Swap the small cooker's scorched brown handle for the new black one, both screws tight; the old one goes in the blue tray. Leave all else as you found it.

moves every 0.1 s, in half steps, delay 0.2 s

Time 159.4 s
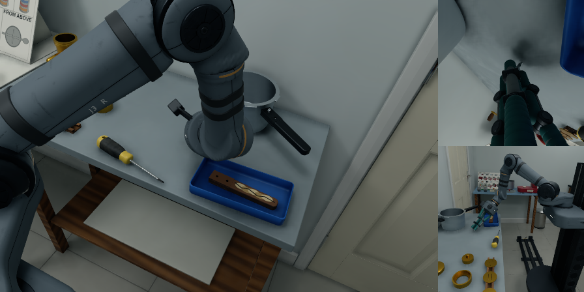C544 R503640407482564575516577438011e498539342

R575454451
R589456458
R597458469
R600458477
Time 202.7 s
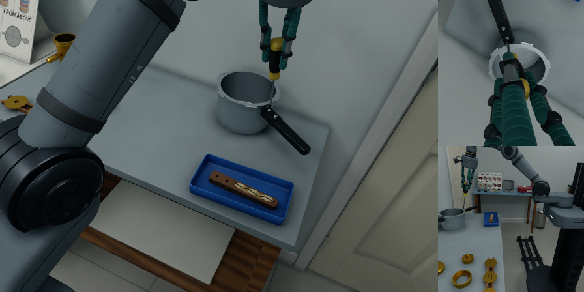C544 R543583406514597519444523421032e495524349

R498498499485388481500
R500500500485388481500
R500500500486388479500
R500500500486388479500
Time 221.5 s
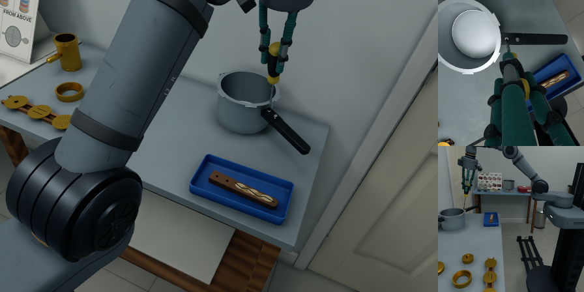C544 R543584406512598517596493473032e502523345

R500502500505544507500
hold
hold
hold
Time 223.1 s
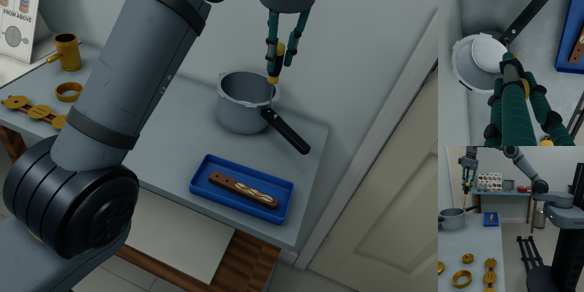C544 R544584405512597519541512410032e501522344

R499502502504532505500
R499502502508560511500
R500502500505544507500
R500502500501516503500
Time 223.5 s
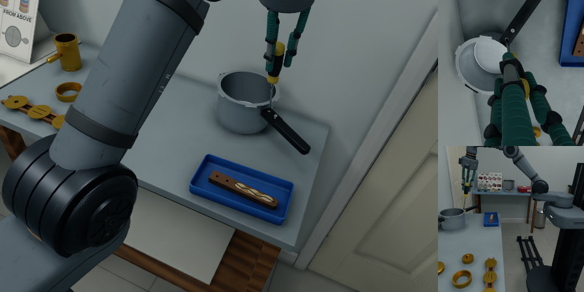C544 R543584406513597519526515405032e500522345

hold
hold
R502502501504532506500
R502502501508558511500
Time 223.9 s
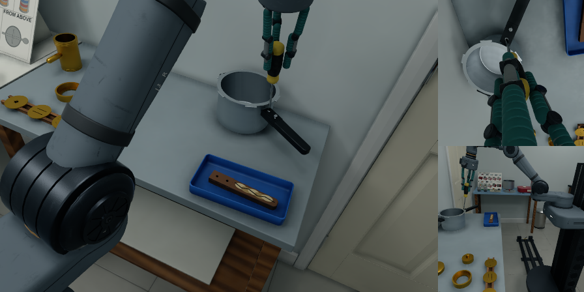C544 R543584406513597519513517402032e499522345

R500502500506544510500
R500502500503516504500
R500502500500504500500
hold
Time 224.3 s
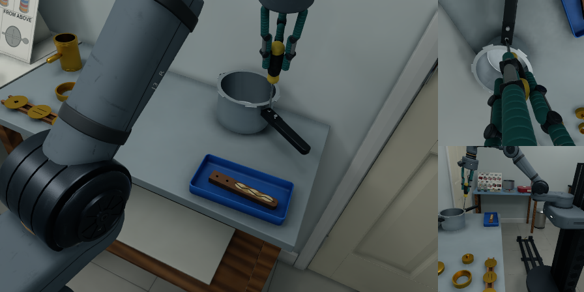C544 R543584406513597519484521404032e499522345

hold
R502502501504532506500
R502502501507560513500
R500502500504546509500
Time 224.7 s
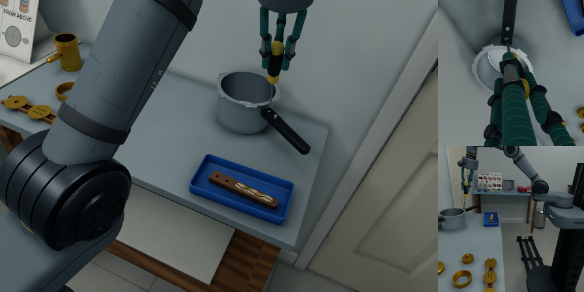C544 R543584406513597519481521404032e498521345

hold
hold
hold
R500504500504532506500
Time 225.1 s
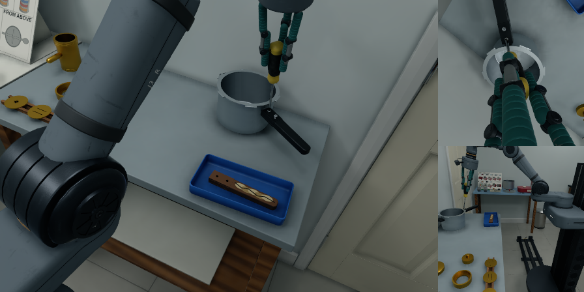C544 R543584406513597519456523413032e498522346

R500504500508560511500
R499504502505546507500
R501504503501520503500
hold
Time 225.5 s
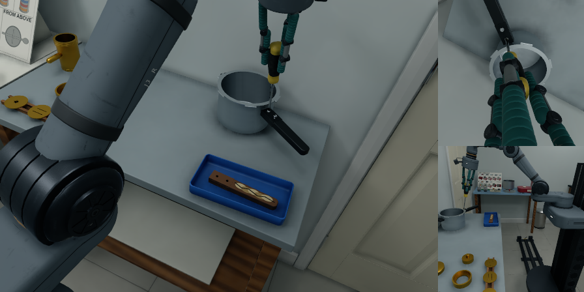C544 R543584405513597519435523428031e497522346

hold
hold
R504504502504534505500
R504504502508560511500
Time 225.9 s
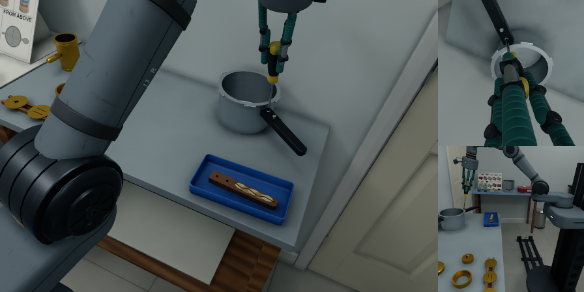C544 R543584405513597519432523430031e497522346

R504504502505546507500
R504504502502520501500
hold
hold
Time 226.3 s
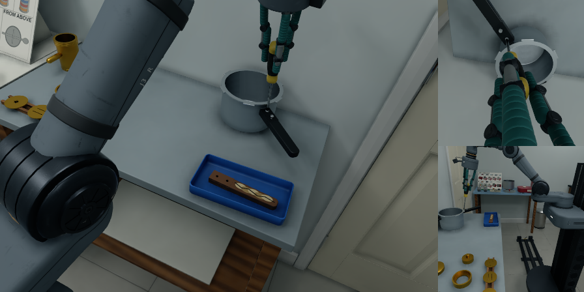C544 R543584405513597519414520453031e497522347

R505504503504536505500
R505504503507562508500
R505504503506548505500
hold
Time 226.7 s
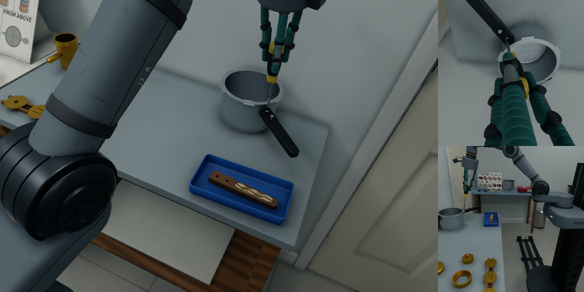C544 R543584405513597519408519467031e496522347

R504504500
R504504500500504500500
hold
hold
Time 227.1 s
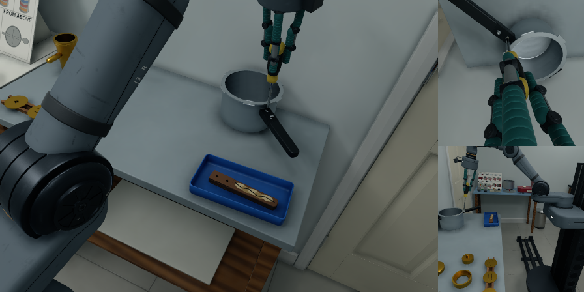C544 R543584405514597519404518480031e495522347

R502502501499490497500
R499498502496480494500
R499494502497484496500
R500486500
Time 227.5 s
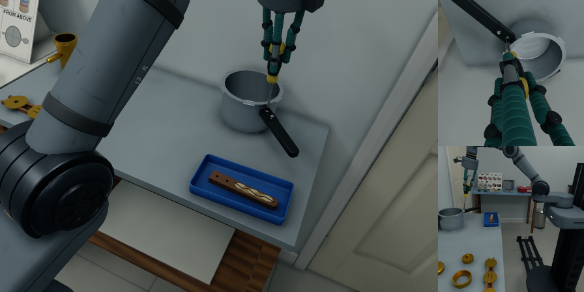C544 R543584405514597519404518477031e496522347

R496474491500498500500
R489464483499492497500
R483462480495460493500
R486470479488426487500
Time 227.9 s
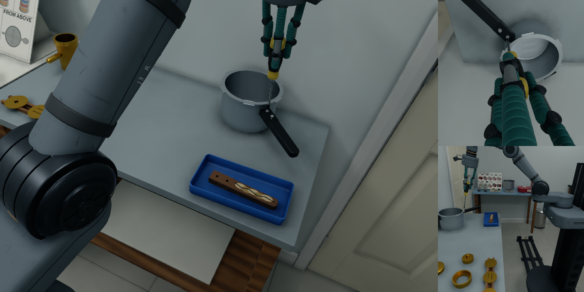C544 R542580404514597519407520469031e496522347

R492482480486408484500
R495492484485404481500
R494496486485402481500
R495496488485402481500
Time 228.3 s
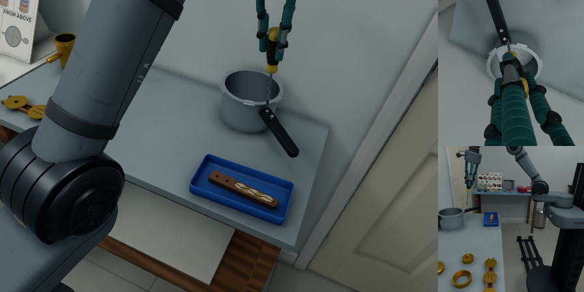C544 R540575400514597518439523424031e494518342

R497498487486400484500
R497500487486400484500
R498500486486400484500
R497500487485402481500
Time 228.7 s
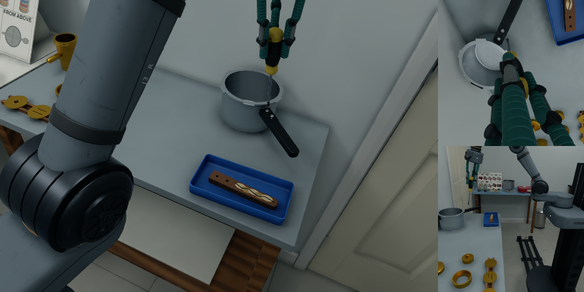C544 R539574398514597518510517402031e494515338

R499502488485402481500
R499502488484400483500
R500502487486400484500
R500502487486400484500
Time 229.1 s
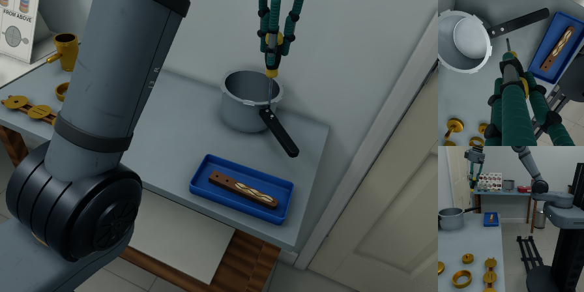C544 R538575395515597517575501434031e495514335

R500500487487400482500
R499500488485400481500
R499502488484402483500
R501502489486402484500
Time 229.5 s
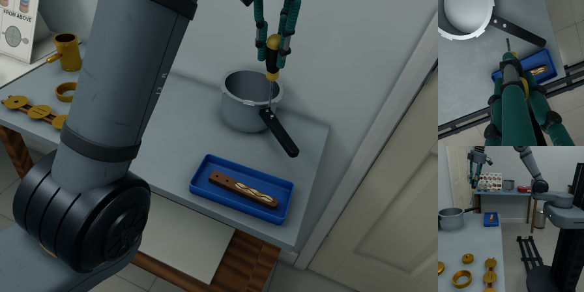C544 R538575393514597518599485503031e496513331

R502502487486402484500
R502500487486400484500
R501500489487400482500
R500500491487404482500
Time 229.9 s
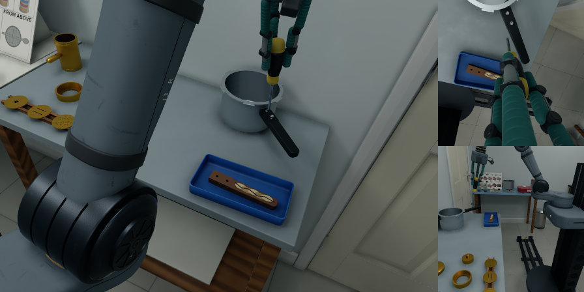C544 R539575390514598517568478570031e497512329

R500500491488418485500
R501500494489438490500
R501500498494466495500
R500500500499488497500
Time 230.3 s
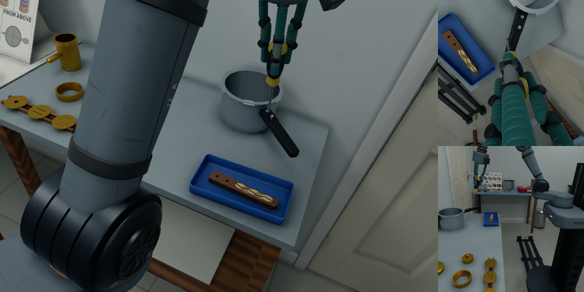C544 R539575388514598517509482598031e498512326

R500500500
hold
R502500501500500500500
R506506510498496499500
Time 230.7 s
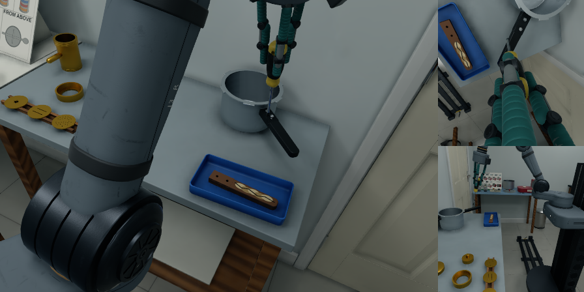C544 R539576388514598517498483599031e498512326

R511510522498492499500
R518516536496488498500
R521518542497484496500
R518518539497486496500
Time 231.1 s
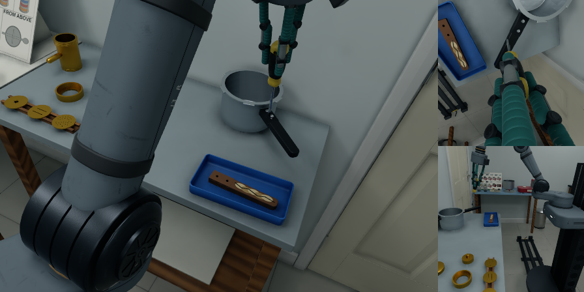C544 R541577391514598516494485599031e500514329

R514512530499490497500
R509510518
R505514507
R502514501
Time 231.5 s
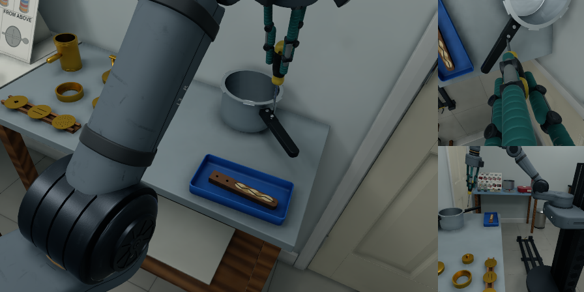C544 R544581398514598515485487598031e503520338

R500512500502508501500
R498508499505546507500
R498506499510586516500
R499504497512606520500
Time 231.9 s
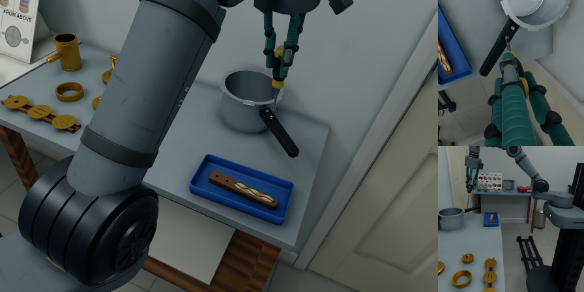C544 R545583399514598515487486598031e504521338

R501504498511612522500
R501504498511612522500
R501504498511612522500
R499504497512612520500e503500499
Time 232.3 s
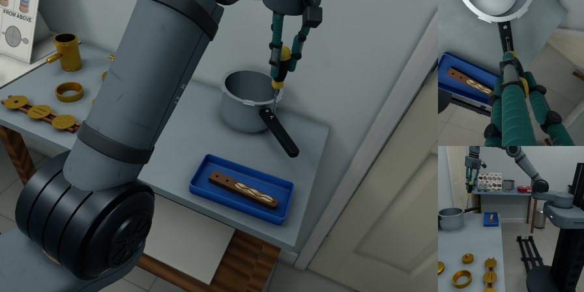C544 R544584399512598516565480574031e503521339

R499504497511612522500
R501504498511610522500
R501504498511612522500
R498504499510612521500
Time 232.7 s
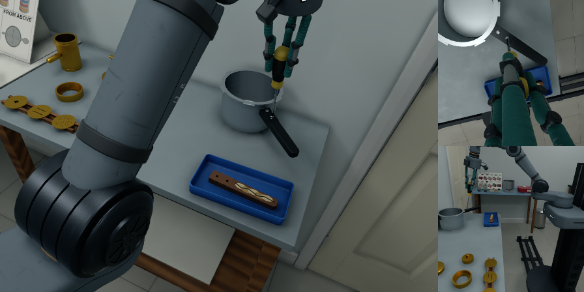C544 R545584399510598518599490499031e504520338

R498504499511604519500
R501504498505566512500
R501504498
hold
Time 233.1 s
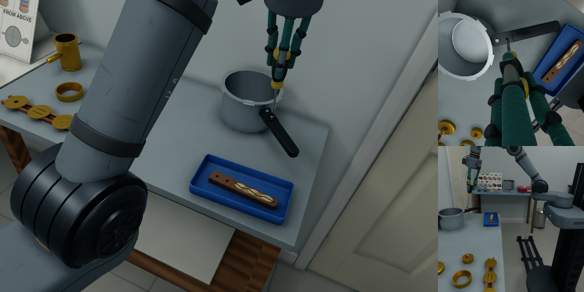C544 R544584399511598519571506430031e502519338

R499502497497500501500
hold
hold
R499504497503540508500
R501504498508582515500
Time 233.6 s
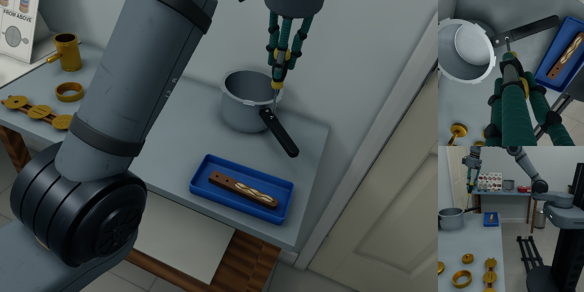C544 R545584399510598519568507427031e502519338

R501504498511600519500
R500504500509600518500
R500504500509600518500
R500504500509600518500
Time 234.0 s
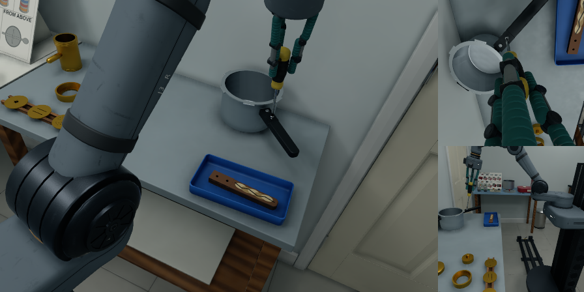C544 R545584399511597521516519403031e500518338

R501504498511600519500
R501504498511600517500
R500504500509600518500
R500504500509600518500
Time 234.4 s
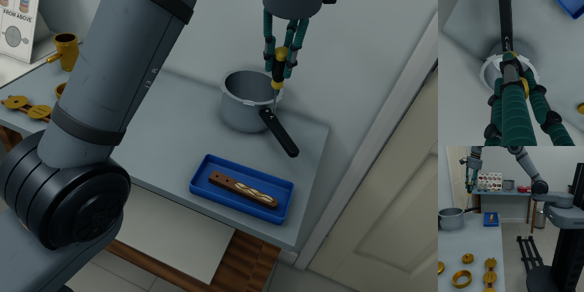C544 R545584399513597521444525421031e497517339

R501504498509600518500
R501504498509600518500
R501504498509600518500
R499504497509600518500
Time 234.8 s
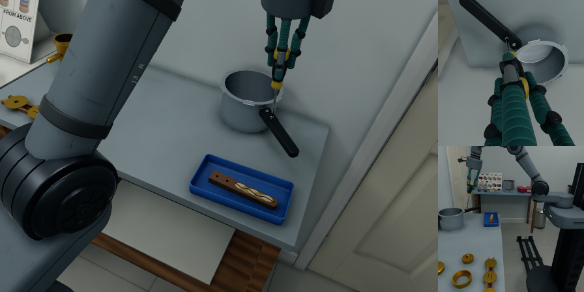C544 R545584399514597520406519473031e494517341

R499504497510600516500
R501504498510594516500
R501504498503558511500
R501504498500520504500
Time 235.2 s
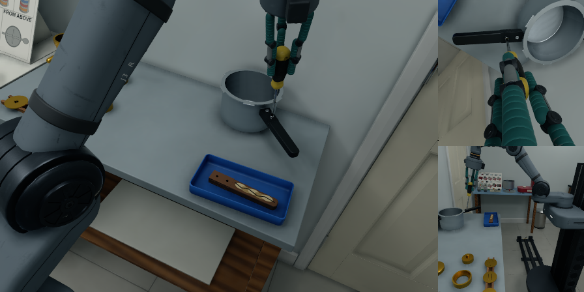C544 R544584399515597518416503554031e493519343

R501504498497504501500
hold
hold
R500496500
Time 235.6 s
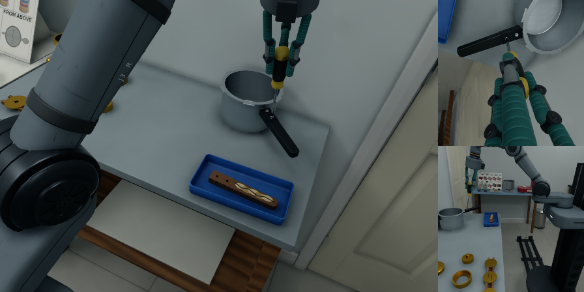C544 R544584399515597518427499568031e492520344

R501490503496492498500
R501488503493452492500
R501494503489410486500
R500498500488392480500
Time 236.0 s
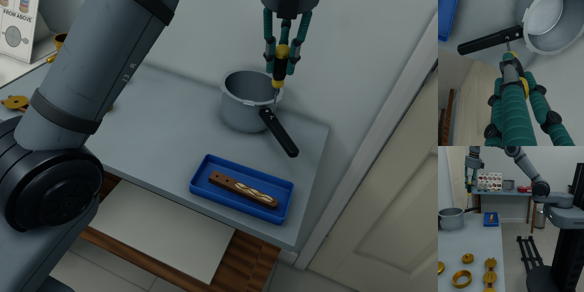C544 R545583399515598516423502563031e493520345

R500498500488388480500
R498498499488388480500
R500498500488388480500
R500500500486388479500
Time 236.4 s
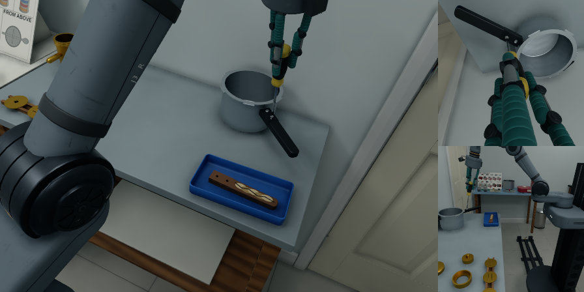C544 R544582399515597518402517488031e494519343

R500500500486388479500
R500500500487388482500
R500498500487388482500
R500500500486388479500
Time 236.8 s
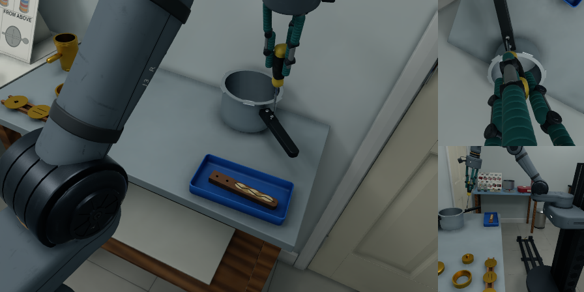C544 R544582399514597519447524418031e496517340

R500500500486388479500
R500500500485388481500
R500500500487388482500
R500500500488386480500
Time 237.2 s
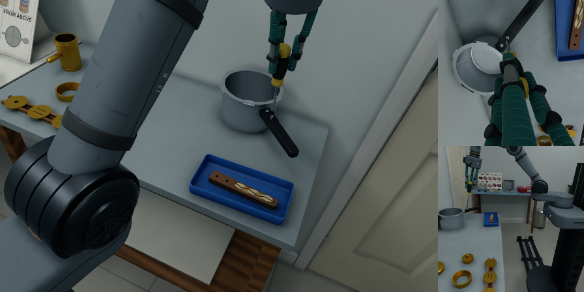C544 R545582399512597519529515405031e500518339

R501500498486386479500
R500500500486388479500
R500500500485388481500
R501500498486388479500
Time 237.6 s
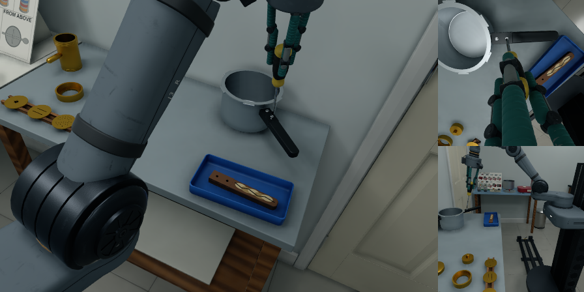C544 R545582399510598518591498458031e503520339

R498500499486388479500
R498498499486388479500
R500500500485388481500
R502500501485388481500
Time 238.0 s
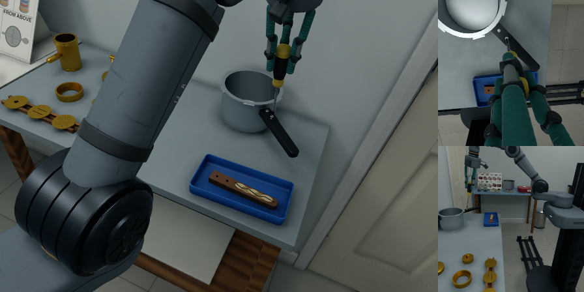C544 R544582399511598516590483540031e504521340

R500500500486388479500
R500500500486388479500
R498500499487394482500
R500506500492434489500
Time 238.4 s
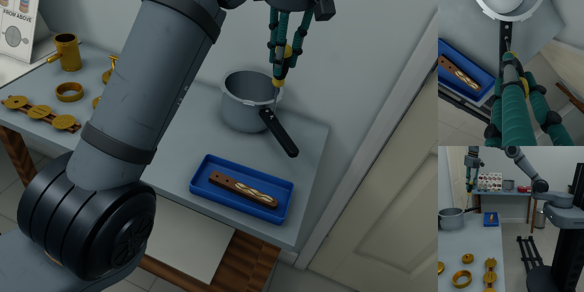C544 R545583399513598515527482595031e504522340

R498510499499484497500
R499508497505544507500
R497506496510588516500
R498506499512608520500e505504503
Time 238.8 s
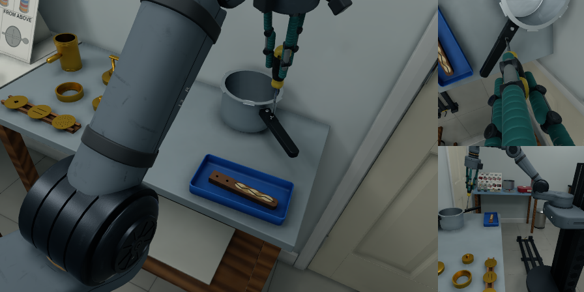C544 R544584399514598516493485599031e504521339

R498506499513612522500
R501506498513614522500
R500506500513612522500
R499506502511612522500
